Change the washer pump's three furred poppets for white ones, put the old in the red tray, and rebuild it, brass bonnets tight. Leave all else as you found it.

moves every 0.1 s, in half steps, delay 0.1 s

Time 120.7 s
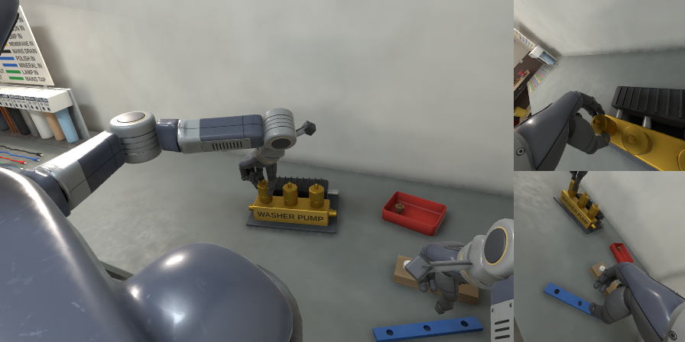C531 R566625349500600500499500600027t515526624i524568626m506568625r490540567l479539560e545605256 L495622438500600500547500412032t515476624i524428625m506429625r490460566l478461559e431567414

L497498497500608500500t502472490i498514496m500514494r500500497l501500497
L497498497499608499500t501473491i498515496m500515495r500500497e396494519
L499498499499608499500t500476492i499514496m500514495r500500497l501499498
L498498496501602499500t500478493i499513497m500513496r500500497l500500498e412510505
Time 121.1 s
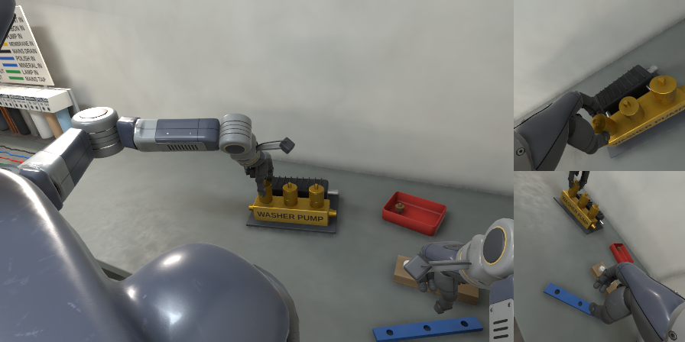C531 R566625349500600500499500600027t515526624i524568626m506568625r490540567l479539560e545605256 L495622438499600500467499406030t516474624i524430625m506430625r490460562l479460556e410565420

Re501496501 L498498496500592497500t500480495i498511498m500511497r500500497l500500498e434500500
L500498497499584499500t500484496i498508498m500510497l500500498
L500498497500578500500t501486496m500509497r500499497l500499498
L500498497499576499500t501488497i499507498m500508497l500499498
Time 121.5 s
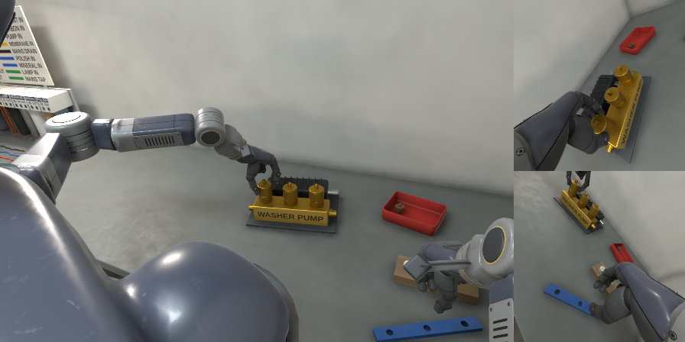C531 R566625349500600500500500600027t515526624i524568626m506568625r490540567l479539560e545605256 L495622438499600500414500448030t514475624i524430625m506430625r490460559l479460553e394566420

L498498496499576499500t501489498i499506499m500507498l500499498
L498498496501578499500t501487497m500508498r499499499e520534500
L498498496501580499500t501484496i499507498l500499499
L498498496500586500500t501485496r500499499
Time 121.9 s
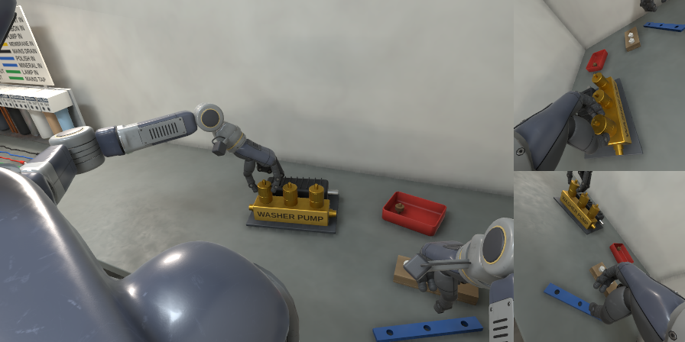C531 R566625349500600500500500600027t515526624i524568626m506568625r490540567l479539560e545605256 L495622438500600500400500504031t514476624i524430625m506430625r490458557l478459551e394574419

L498500496501596501500r500498499
L498498496500586500500t501491498i500504499m500505498r500499500
L498498496500548500500t500498500i500501500m500501500r500501500
L498498496500498500500t500501500i500498500m500498500
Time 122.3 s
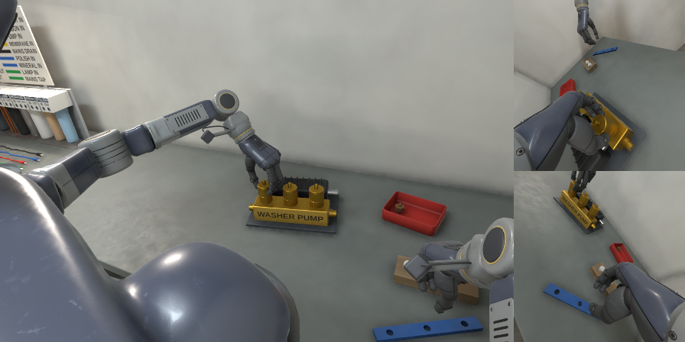C531 R566625349500600500500500600027t515526624i524568626m506568625r490540567l479539560e545605256 L495622438500600499421500562031t514477624i524431625m506431625r490457556l478458551e409578419

L496498496501446501500t500501500i500496500m500496500r500501500
L496500499501412501500t500501499i500495500m500495500e417504503
L496498499501406499500t501503499i500495500m500495500r500500502l500501501
L496498499501414499500t501503500i500498500r500500504l501502503e443472501
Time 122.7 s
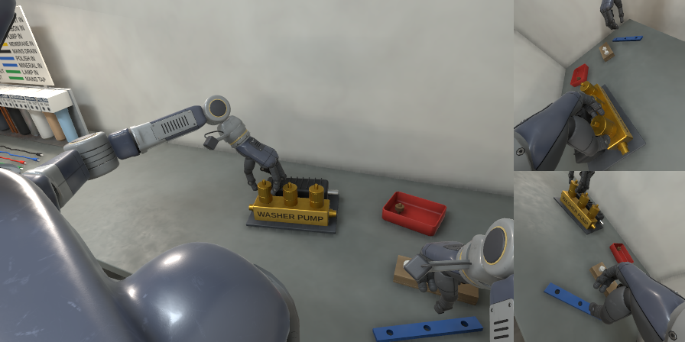C531 R565625349500600500500500600027t515526624i524568626m506568625r490540567l479539560e545605256 L495622438499600500402499522039t514479624i524426625m506426625r490459556l478458551e401579419

L499498499500418500500r500501503l501502506
L499498499499420499500r500501506l500500504e487470502
L499498499499422499500l500501502
L499498499500420500500r500500504l500500502
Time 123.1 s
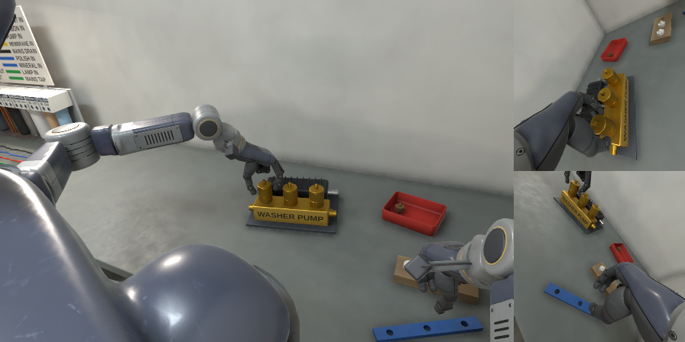C531 R566625349500600500500500600027t515526624i524568626m506568625r490540567l479539560e545605256 L495622438500600500408500461043t515482624i524425625m506424625r490460562l478460556e392572420

L500500497500418500500
L499500499500412500500i500499500r500500502l500500502
L500500500500402500500e581486500
L499498501500394500500
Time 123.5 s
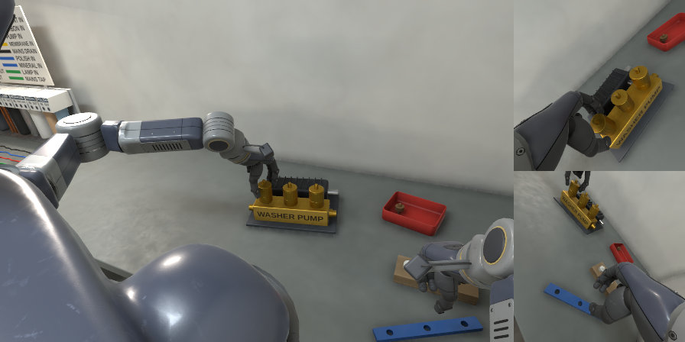C531 R566625349500600500500500600027t515526624i524568626m506568625r490540567l479539560e545605256 L495622438500600500450500413044t515482624i524424625m506424625r490460566l478460558e400567420

L499498499500392500500l501500501e606496485
L499500499499390501500t500495500i500504500m500505500
L497500500499390501500e608510468
L496502496499404501500i500504500m500505500
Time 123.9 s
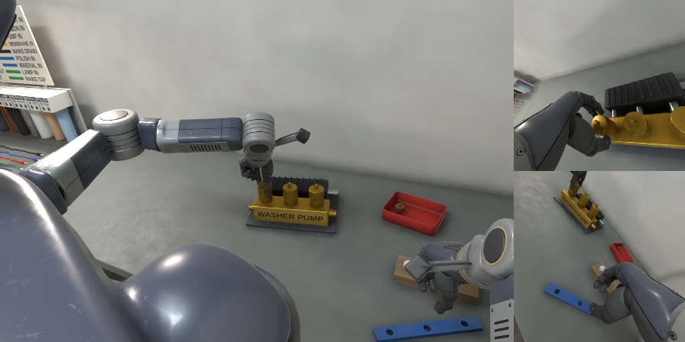C531 R566625349500600500500500600027t515526624i524568626m506568625r490540567l479539560e545605256 L495622438501600500530500405039t515480624i524426625m506427625r490460566l479461559e422567417

L496500496499446501500t500496500i500504501m500504500
L494500497500498500500m500501500
L496500499500554500500t501491498i499503499m500506498r500500499
L496500499500592500500t502477493i498510497m500513495r500500497l500500498e423488531
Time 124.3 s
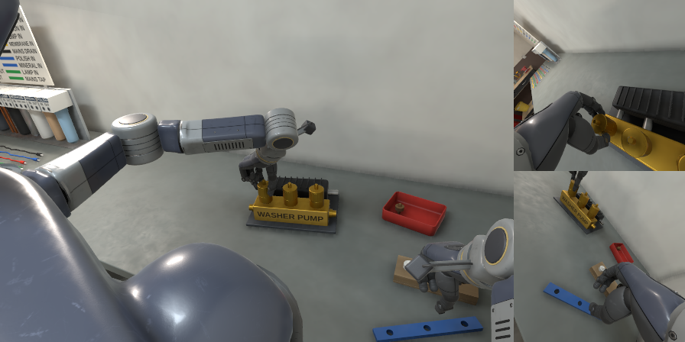C531 R566625349500600500499500600027t515526624i524568626m506568625r490540567l479539560e545605256 L495622438500600500553500415033t515477624i524429626m506429626r490460566l479461559e432568413

L497498497500606500500t503469489i498515495m499516494
L499498499500608500500t501476493i499513497m499512496r500500497l501500497e399490522
L499498499499608499500t501474491i499515496m500514495r500500497
L498498496499606499500t501478493i499512497m500512496r500500497l501500498e404506508
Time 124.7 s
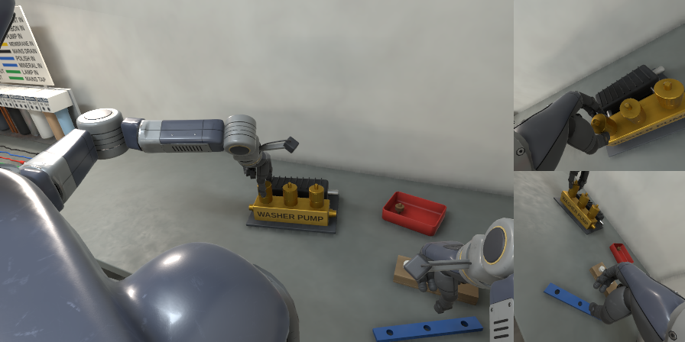C531 R566625349500600500499500600027t515526624i524568626m506568625r490540567l479539560e545605256 L495623438499600500475500403030t515475624i524429625m505431625r490460563l479460557e412566419

L498498496500596497500t500483495i499510498m500509497r500500497l500500498e425502503
L500496497501586499500m500510497r500500497l500500498
L500496497501582499500t501482495l500500498e466516498
L498498496499578499500t501483496r499499498l500499498
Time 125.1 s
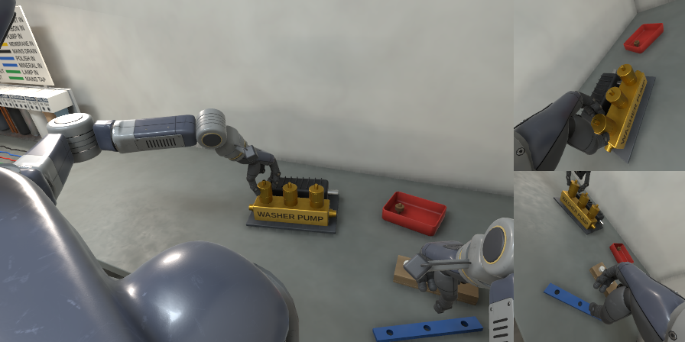C531 R566625349500600500500500600027t515526624i524568626m506568625r490540567l479539560e545605256 L495623438499600500418500443030t515475624i524429625m506430625r491460559l479460554e395567420

L498496496499576499500t501486497i499508499m500508498l500499498
L498498496500576500500t501487497i499507498r500499498
L498498496500578500500r500499499l500499499e534534499
L498498496500584500500t501491498i499505499m500506498r500499499l500499499
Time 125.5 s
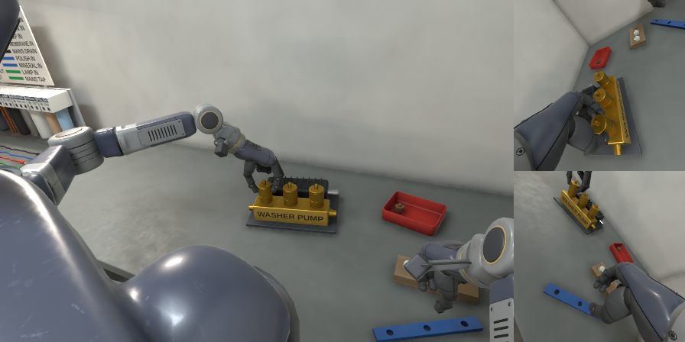C531 R566625349500600500500500600027t515526624i524568626m506568625r490540567l479539560e545606256 L495623438500600500400500498031t514475624i524430625m506430625r490459557l479459552e393575419

L498498496501594499500t501490498r500498499
L498498496501596499500
L500498494500562500500t501487497i500506499m500507498
L498498493500522500500t502485497i500507499
